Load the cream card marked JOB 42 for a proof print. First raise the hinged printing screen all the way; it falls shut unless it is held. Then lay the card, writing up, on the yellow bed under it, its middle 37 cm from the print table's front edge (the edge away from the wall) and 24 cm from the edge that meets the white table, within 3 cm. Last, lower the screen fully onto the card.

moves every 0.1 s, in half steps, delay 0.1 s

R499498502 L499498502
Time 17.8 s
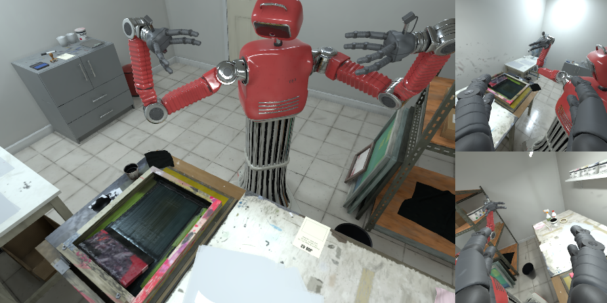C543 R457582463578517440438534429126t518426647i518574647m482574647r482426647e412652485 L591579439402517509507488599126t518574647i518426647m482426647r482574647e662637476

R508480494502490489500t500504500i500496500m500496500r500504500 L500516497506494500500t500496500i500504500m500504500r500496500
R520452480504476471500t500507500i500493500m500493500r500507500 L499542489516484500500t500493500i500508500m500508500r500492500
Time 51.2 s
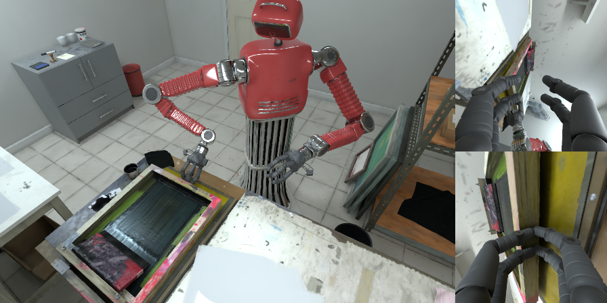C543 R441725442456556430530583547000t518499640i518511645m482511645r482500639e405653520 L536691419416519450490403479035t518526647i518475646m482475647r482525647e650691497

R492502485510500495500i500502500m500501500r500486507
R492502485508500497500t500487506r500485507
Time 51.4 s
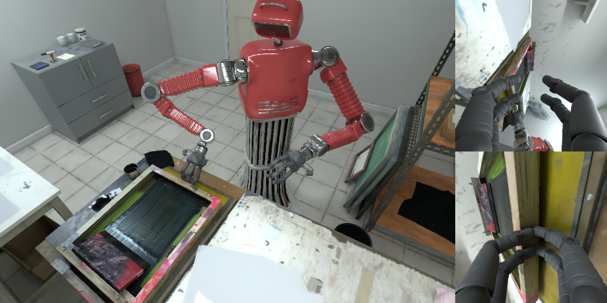C543 R441726442457560432532580550000t518498640i518511646m482512646r482501639e404651518 L536691419415519450490403479035t518526647i518475646m482475647r482525647e650691497

R492502485507500495500i500502500r500484507e498494499
R491504486505500497500m500501500e500502506
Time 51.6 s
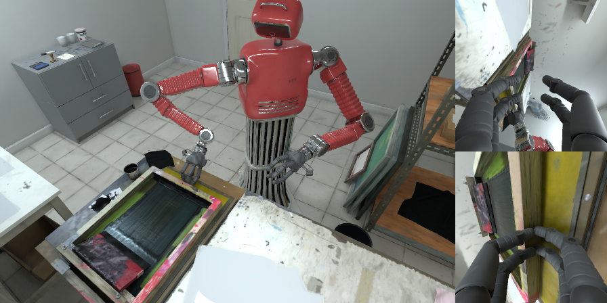C543 R441727442458563434533578553000t518499640i518513646m482514646r482500639e404650518 L536691419416519450490403479035t518526647i518475646m482475647r482525647e650691497

Re500504503
Rt500488506
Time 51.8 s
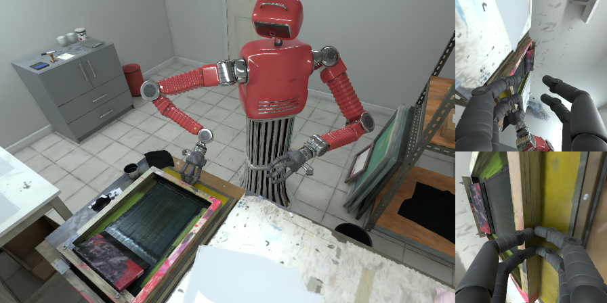C543 R441727443459565436535576555000t518497640i518513646m482514646r482499640e404650519 L536691419415519450490403479035t518526647i518475646m482475647r482525647e650691497

hold
hold
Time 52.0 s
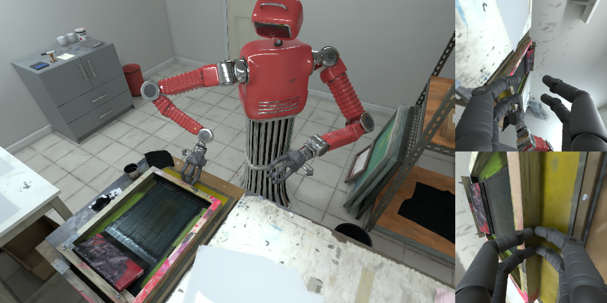C543 R441727443459565436535576555001t518497640i518514646m482514646r482499640e404650519 L536691419416519450490403479035t518526647i518475646m482475647r482525647e650691497

R498502499501500498500t500487506i500502500m500501500r500485506
R506500511t500482507i500507501m500506501r500480507
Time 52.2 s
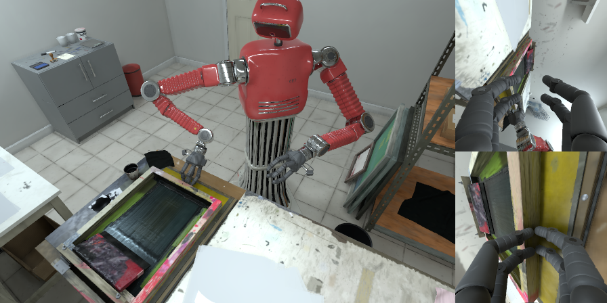C543 R441727443459565436535576555002t518496641i518514646m482514646r482498640e404650519 L536691419416519450490403479035t518526647i518475646m482475647r482525647e650691497

R514492520501500498500t500479505i500512501m500511501r500478505
R517480526503500500500t500481503i500512500m500512500r500481503e501506523
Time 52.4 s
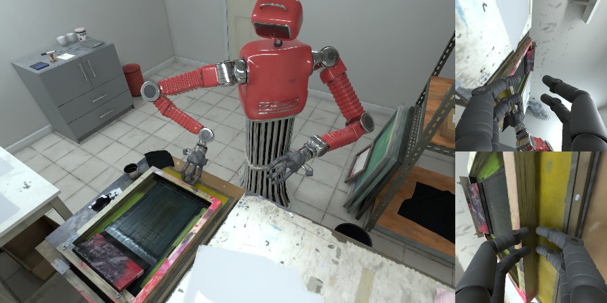C543 R443727445460566436535575555014t518488645i518518646m482517646r482488644e404650520 L536691418416519450490403479035t518526647i518475646m482475647r482525647e650691497

R514478523504500498500t500485501i500508500m500509500r500487501e500502527
R507486514t500494500r500494500
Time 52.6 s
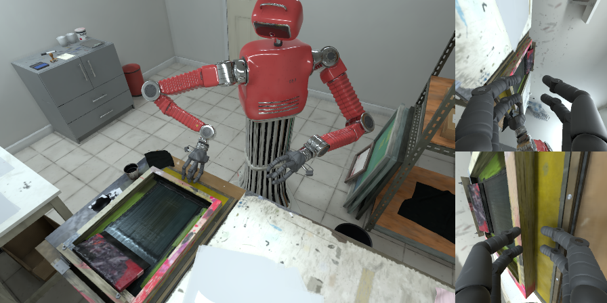C543 R445725447460566437536575556035t518474647i518525646m482525647r482475646e404651522 L536691419415519450490403479035t518526647i518475646m482475647r482525647e650691497

R500496506501500498500t500499500i500502500r500498500
hold
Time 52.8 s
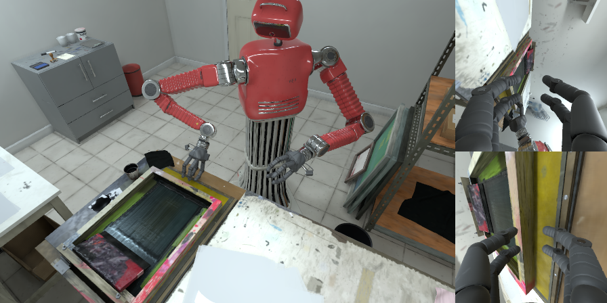C543 R445724448460567437536574557041t518470646i518527646m482528647r482472646e404651524 L536691419415519450490403479035t518526647i518475646m482475647r482525647e650691497

hold
Rt500501500
R500496500
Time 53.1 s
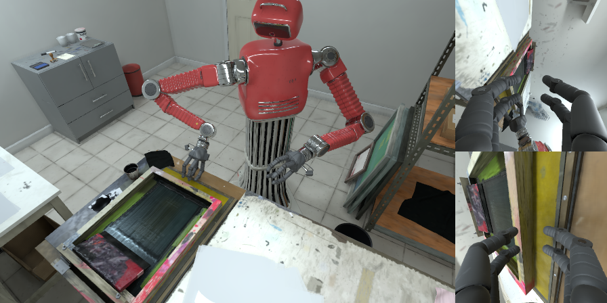C543 R445724449461567438536574557041t518471647i518528646m482528647r482472646e404651525 L536691419416519450490403479035t518526647i518475646m482475647r482525647e650691497

R500488500e502500510 L500488500e489506509
R500474500e504494520 L500472500498500499500e477504520
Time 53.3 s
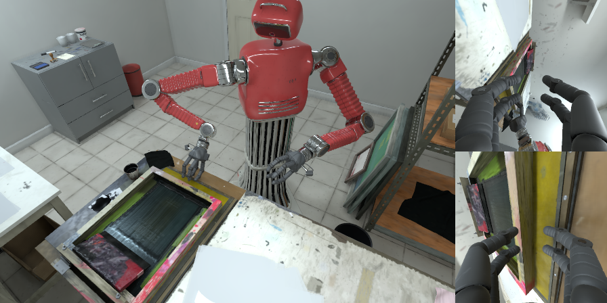C543 R445724448461568438536574557040t518472647i518528646m482528647r482472646e404651525 L536691418416520450490403479035t518526647i518475646m482475647r482525647e650691497

R502458501e506482521 L497458503e472494523
R500448503e504472520 L499448502e473486522
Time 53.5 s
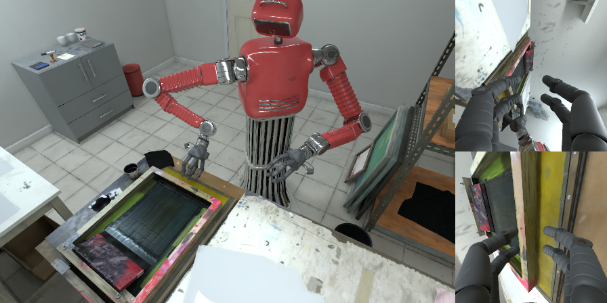C543 R445720448461567438536574557040t518472647i518528646m482528647r482472646e405650527 L536687418416519450489403480035t518526647i518475646m482475647r482525647e648692499

R500448500e502468515 L500448500e477480517
R500452500e502466513 L500452500e482474514
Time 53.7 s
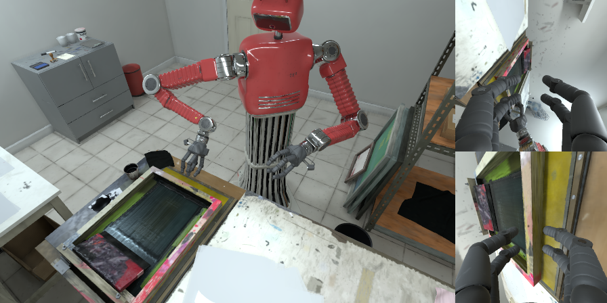C543 R445714448461568438536574557040t518472647i518528646m482528647r482472646e405647529 L536681418416519450489403480035t518526647i518475646m482475647r482525647e645690501

R500458500e502468507 L499458502e487470512
R499460502e503468505 L500460503e488470511
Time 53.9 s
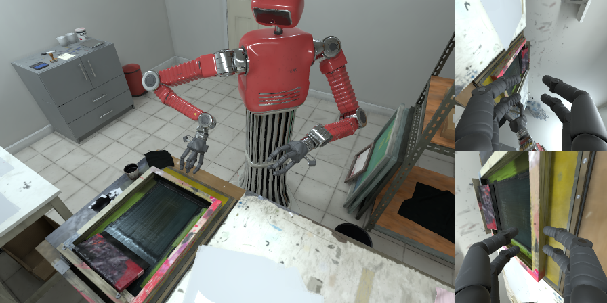C543 R445709448461568438536574557040t518472647i518528646m482528647r482472646e406643530 L536676419416520450489403480035t518526647i518475646m482475647r482525647e643687502

R499460502e502466507 L502460501e488470511
R499458502e502466507 L500460500e485470511
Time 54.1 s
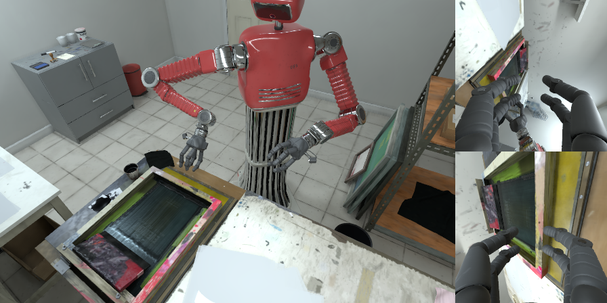C543 R445705448461567438536574557040t518472647i518528646m482528647r482472646e406640531 L536672419416520450489403480035t518526647i518475646m482475647r482525647e642684503

R502464501e503468505 L500464500e485470511
R502476501e503476503 L499476502e487476512
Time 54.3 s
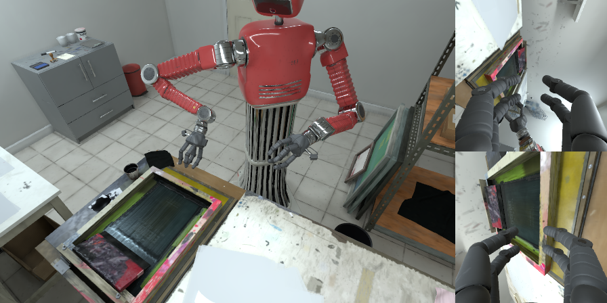C543 R445701448461568438536574557040t518472647i518528646m482528647r482472646e406636532 L536668419416520450489403480035t518526647i518475646m482475647r482525647e640680505

R500488500e503490503 L500488500e489492509
Re500500503
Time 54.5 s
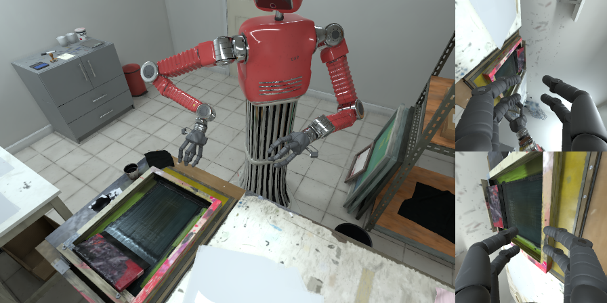C543 R445699448461567438536574557040t518472647i518528646m482528647r482472646e406633532 L536666419416520450489403480035t518526647i518475646m482475647r482525647e639677506

hold
hold
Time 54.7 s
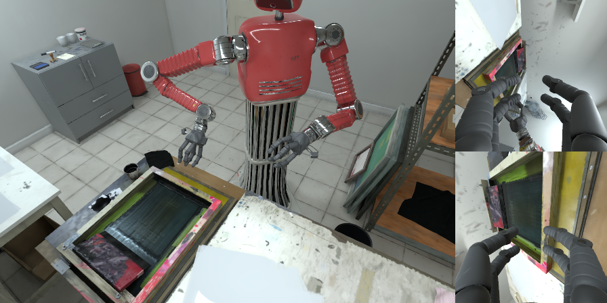C543 R445699448461568438536574557040t518472647i518528646m482528647r482472646e406633532 L536666418416520450489403480035t518526647i518475646m482475647r482525647e638678507

hold
hold
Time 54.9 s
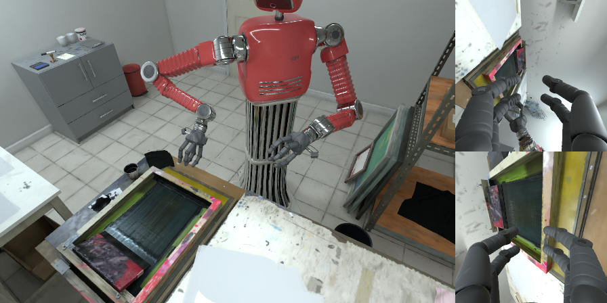C543 R445699448461568438536574557040t518472647i518528646m482528647r482472646e406633532 L536666418416520450489403480035t518526647i518475646m482475647r482525647e638678506

hold
hold
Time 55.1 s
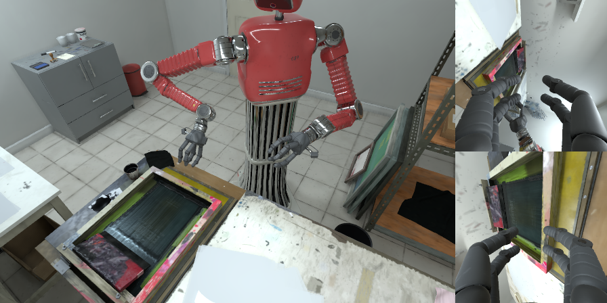C543 R445699448461568438536574557040t518472647i518528646m482528647r482472646e406633532 L536666418416520450489403480035t518526647i518475646m482475647r482525647e638678506

hold
hold
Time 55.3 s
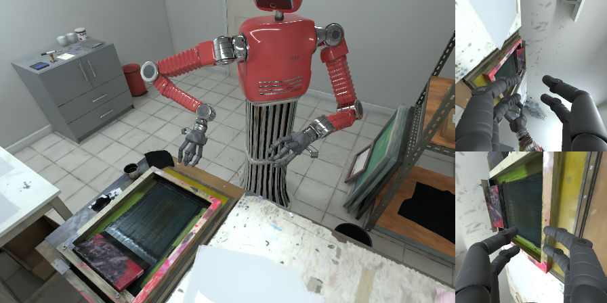C543 R445699448461568438536574557040t518472647i518528646m482528647r482472646e406633532 L536666418416520450489403480035t518526647i518475646m482475647r482525647e638678506

hold
hold
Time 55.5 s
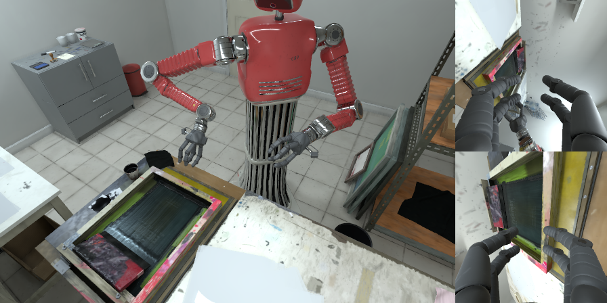C543 R445699448461567438536574557040t518472647i518528646m482528647r482472646e406633532 L536666418416520450489403480035t518526647i518475646m482475647r482525647e638678506

done
